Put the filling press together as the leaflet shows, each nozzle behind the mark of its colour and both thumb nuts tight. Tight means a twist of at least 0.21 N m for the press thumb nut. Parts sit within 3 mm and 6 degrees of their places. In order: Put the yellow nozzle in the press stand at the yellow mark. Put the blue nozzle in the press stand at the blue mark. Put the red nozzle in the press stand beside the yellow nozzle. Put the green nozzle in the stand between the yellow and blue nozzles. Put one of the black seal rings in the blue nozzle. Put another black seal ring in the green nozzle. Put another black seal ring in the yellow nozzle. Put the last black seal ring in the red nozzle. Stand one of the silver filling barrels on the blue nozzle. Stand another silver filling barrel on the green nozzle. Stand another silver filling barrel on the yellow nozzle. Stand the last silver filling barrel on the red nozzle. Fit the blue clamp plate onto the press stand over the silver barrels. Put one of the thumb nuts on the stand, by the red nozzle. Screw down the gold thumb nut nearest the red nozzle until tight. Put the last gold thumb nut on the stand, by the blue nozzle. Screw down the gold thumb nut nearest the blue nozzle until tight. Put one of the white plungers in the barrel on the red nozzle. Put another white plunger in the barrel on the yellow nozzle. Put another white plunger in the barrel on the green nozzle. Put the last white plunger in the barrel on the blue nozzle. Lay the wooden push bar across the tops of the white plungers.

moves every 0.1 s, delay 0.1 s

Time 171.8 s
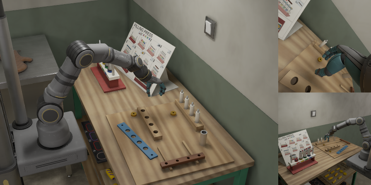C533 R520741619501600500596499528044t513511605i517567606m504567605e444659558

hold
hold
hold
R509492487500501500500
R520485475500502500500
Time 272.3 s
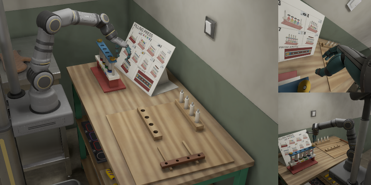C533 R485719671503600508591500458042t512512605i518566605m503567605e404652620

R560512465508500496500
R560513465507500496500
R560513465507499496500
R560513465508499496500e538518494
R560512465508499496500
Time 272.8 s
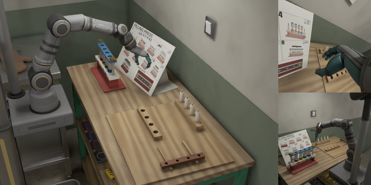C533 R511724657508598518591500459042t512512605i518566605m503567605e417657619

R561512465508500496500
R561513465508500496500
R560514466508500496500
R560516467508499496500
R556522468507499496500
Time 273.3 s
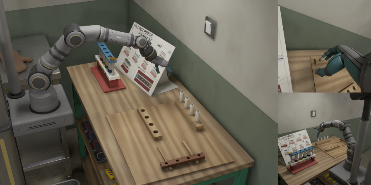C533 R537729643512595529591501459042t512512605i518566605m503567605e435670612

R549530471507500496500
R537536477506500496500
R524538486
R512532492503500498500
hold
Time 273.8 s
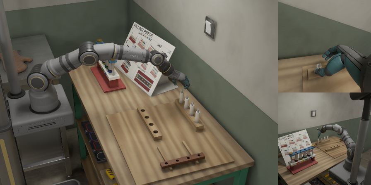C533 R554742634516592537592500460042t512512605i518566605m503567605e446687608

R501508498
R500502499
hold
hold
hold
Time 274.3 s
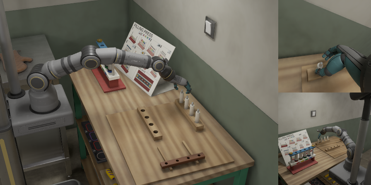C533 R555745634516591538592500460042t512512605i518566605m503567605e447688608

hold
R499501499
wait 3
R499506499
R499512499
R499516499
R499516498
R500511498
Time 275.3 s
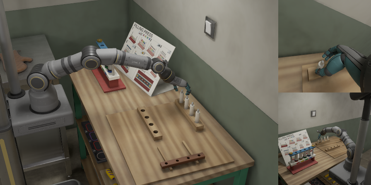C533 R555749634516591538592500460042t512512605i518566605m503567605e447689608

R500506498
hold
hold
Rt500503500i500497500m500497500
Rt500505500i500495500m500495500
Ri500495500m500495500
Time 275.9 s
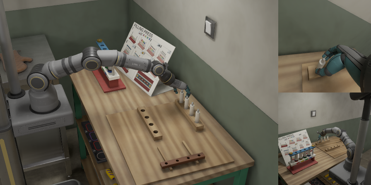C533 R555751634516591538592500460038t512514605i518564605m503564605e447690608

Rt500505500i500495500m500495500
Rt500505500i500495500m500495500
Rt500505500i500495500m500495500
Rt500505500i500495500m500495500
Rt500505500i500495500m500495500
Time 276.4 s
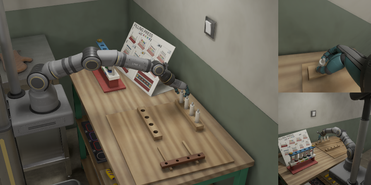C533 R555751634516591538592500460023t513521605i518557605m503557605e447690608

Rt500505500i500495500m500495500
Rt500505500i500495500m500495500
Rm500495500
Rt500500499i500500499m500494500
Rt500505499i500497499m501499499
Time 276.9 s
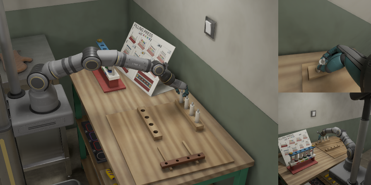C533 R555751634517591538592500460015t513523605i518553606m503550606e447690608

Rt501510498i500495499m501499499
Rt501512497i500494499
Rm500497498
R499499499i499493498
R499493499
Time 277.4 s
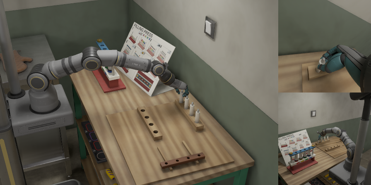C533 R555751634516591538592500460014t513526605i518553606m503551605e447690608

R499485499
R500475498m500497499
R499468499
R494458503t501510497i500492497
R487450509500499500500
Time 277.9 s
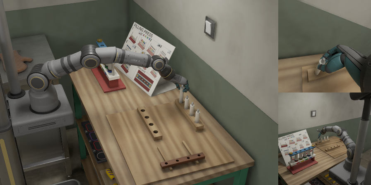C533 R554740635517591538592500460014t513525605i518552606m503551605e445686608

R477449518500498500500t501511497
R467453526e474460508
R459462533500498501500t501512497i499492498m500496499
R453470537500497501500
R450479540t502512497
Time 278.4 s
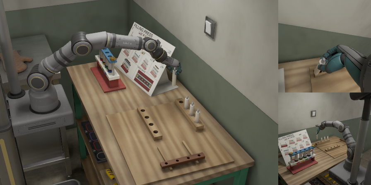C533 R541722646516591538593500462013t512526605i518552606m503551605e434669610

R448484542500497500500
R448487542
R448488543500497500500
R448488543
R448488543500497501500
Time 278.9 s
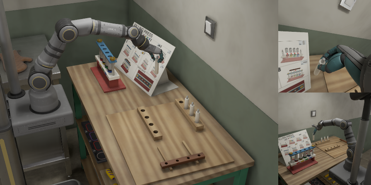C533 R519715665515591539594499465013t513526605i518552606m503551605e418657616

R448488542
R447488542500497501500
R447489542
R447489543500497500500
R448489543
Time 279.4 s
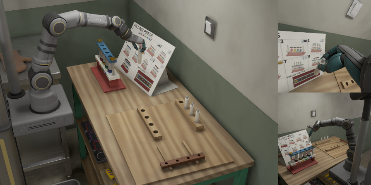C533 R497710684513591539595500469013t513526605i518552606m503551605e406653619

R448488543501497500500
R448488542
R448488542500497501500
R448488543
R448489542500497501500
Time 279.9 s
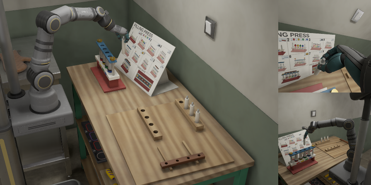C533 R475705703511591540596500472013t513526605i518552606m503551605e401652622

R448489542
R448489542500497500500
R449491541
R453494537500498500500e507511527
R463505529501498500500
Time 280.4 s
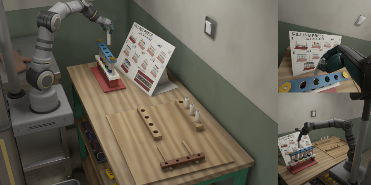C533 R453701722510591540597500475013t513526605i518552606m503551605e400654629

R475514519
R486515509
hold
R498503499
hold
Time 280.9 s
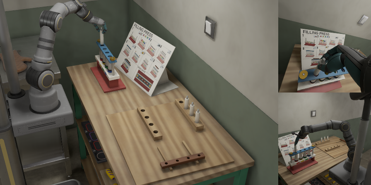C533 R447705727510591540597500476013t513526605i518552606m503551605e401655633

hold
R499501497499500499500
R498503497499500498500
R498505497
R499506498
R499506498
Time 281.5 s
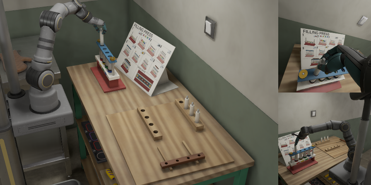C533 R447706727511591539597498476013t513526605i518552606m503551605e401655633

R499506498
R499505497
R500505497
R500506497
R500506498
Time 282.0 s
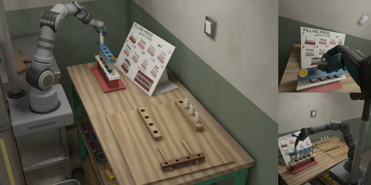C533 R446709727511591540597498476013t513526605i518552606m503551605e401655633

R499505498
hold
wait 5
R500499497
hold
hold
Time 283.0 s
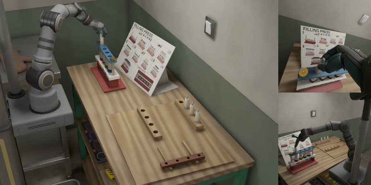C533 R447710727511591539597498476013t513526605i518552606m503551605e401655634

R499500497
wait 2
R499504498
R499508498
R499514498
R499518498
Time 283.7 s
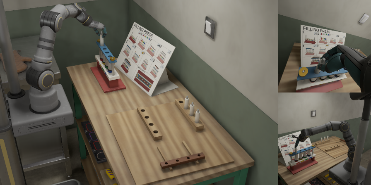C533 R446712727511591540597498476013t513526605i518552606m503551605e401655634

R499523498
R499525498t501512497i499491497m501496498
R499523498
R499517497
R500512497
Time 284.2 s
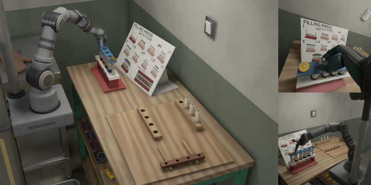C533 R446721727511591539597498476013t513525605i518552606m504550605e402657636

R500509497
R500506498
hold
hold
R499500498
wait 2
Rt500506498i500495498m500498499
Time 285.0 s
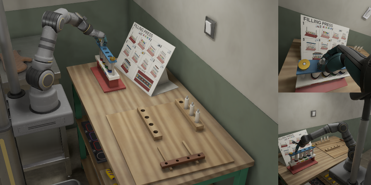C533 R446724727511591539597498476013t513525605i518552606m504551605e402657636

Rt501500500i500499500m500499500
Rt500499500i500501500m500501500
Rt500499500i500502500m500502500
Rt500498500i500503500m500503500
Rt500498500i500503500m500503500
Rt500493500i500508500m500509500
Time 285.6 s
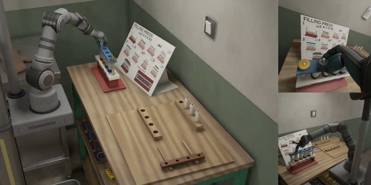C533 R446724727511591539597498476020t513522605i518555606m503553605e402657636

Ri500508500m500509500
hold
Ri500502500
hold
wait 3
R499495498
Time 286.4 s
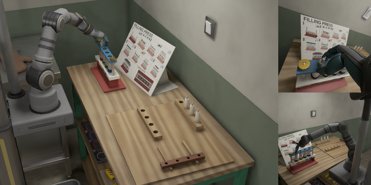C533 R446724727511591540597498476034t513516605i518563606m503562605e402657636

R499487498
R500476497
R502467496
R511464490
R525468481499500500500
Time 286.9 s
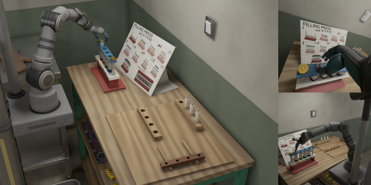C533 R447714726511591540597498476034t513516605i518563606m503562605e401655634

R538479471498501500500
R546492465498500501500
R549503463498500501500
R550510462498500501500
R550513462498500500500
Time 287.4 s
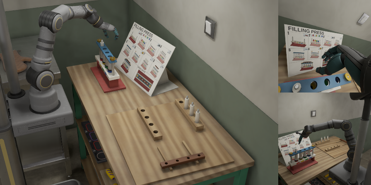C533 R466710713510592537597499476034t513516605i518563606m503562605e403653627

R550515462498500500500
R549519463498500501500
R547524464498500501500
R543531467
R538539470498500500500
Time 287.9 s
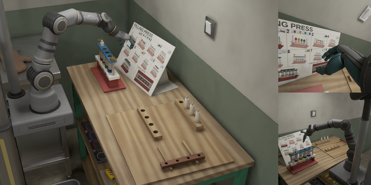C533 R487719699509594534597499476034t513516605i518563606m503562605e409655625

R530544476
R520547483499500500500e523515510
R510539490
R504524495
hold
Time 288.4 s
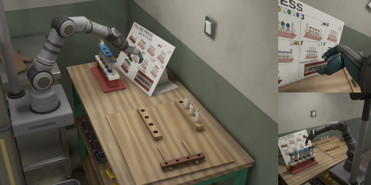C533 R496736692509594532597499476034t513516605i518563606m503562605e416659627

hold
R499501498
hold
B500499500
B500492500
B500478500
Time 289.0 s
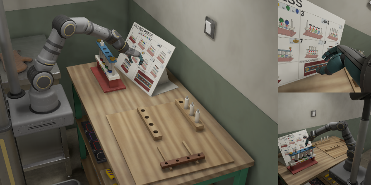C533 R496737692509594532597499476034t513516605i518563606m503562605e417659626

B500462499
B500450499
B500443499
B501442499
B501446499
